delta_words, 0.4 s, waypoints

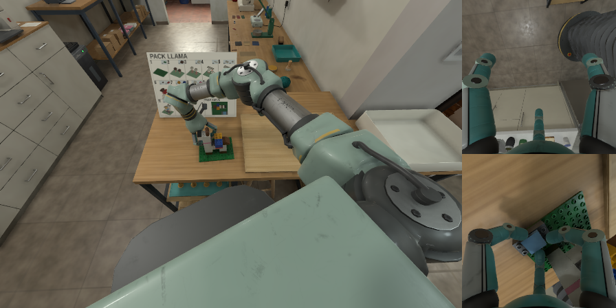R -112 566 470, 32 95 1, 56 -18 -81, 34, tips 0 -28 132, 18 11 129, -22 14 131. L -519 271 -36, 0 100 0, 89 0 45, 142, tips 0 82 147, 71 -41 147, -71 -41 147. Base. Head -27 56. Camera 1437, 0 83 56, 100 0 0

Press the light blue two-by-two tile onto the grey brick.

R left 5 up 14 tipaway 0 open 12t500497500i508504502m495501501 L right 0 tipaway 0 B500500500
